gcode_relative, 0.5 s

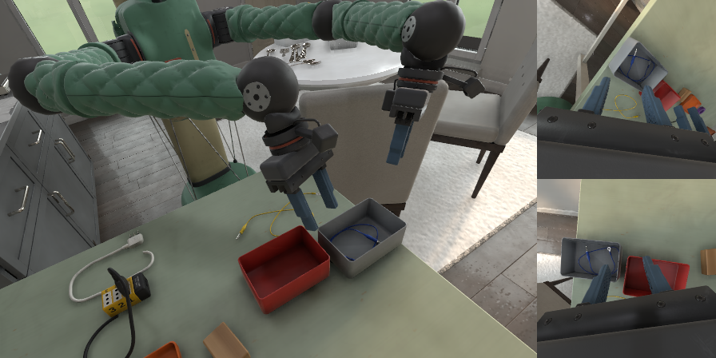R 1093 -161 969, 42 8 -90, 25 -97 3, 50. L 1084 43 976, 11 -34 -93, 38 -86 36, 50. Camera 1326 -372 1309, -68 37 -64, 56 82 -13

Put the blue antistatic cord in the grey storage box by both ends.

M2
